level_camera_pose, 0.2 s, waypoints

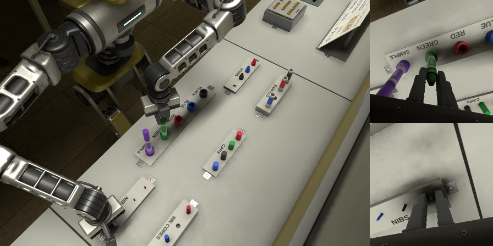R -221 872 202, 0 100 0, -73 0 -68, 16. L -74 787 524, 0 100 0, 94 0 35, 18. Base. Camera 906, 0 84 54, 100 0 0
R445718301500600500427500432016 L482697381500600500594500535018 B500500500

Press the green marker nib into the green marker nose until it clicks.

R445718301500600500427500432000 L482697381500600500594500535014
